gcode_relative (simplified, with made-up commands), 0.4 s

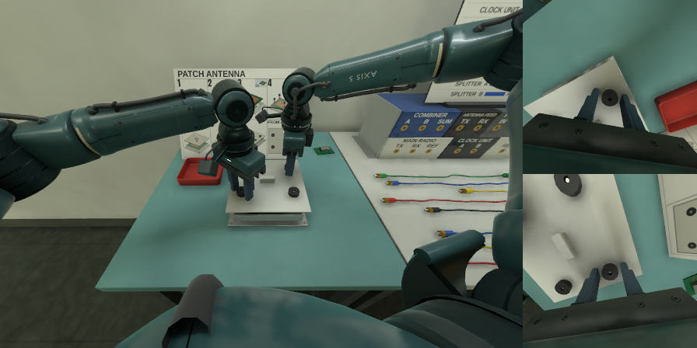R 453 -206 878, 0 0 -100, 91 -42 0, 37. L 400 -58 878, 0 0 -100, 83 55 0, 38. Base. Head -16 42. Camera 110 -23 1192, 71 -21 -67, -28 -96 0

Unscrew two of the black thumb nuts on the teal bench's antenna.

T1 G91 G1 X0.0 Y0.3 Z0.4 A0.0 B0.0 C22.2 S19.4
T2 G91 G1 X0.0 Y0.0 Z0.0 A0.0 B0.0 C22.5 S20.4
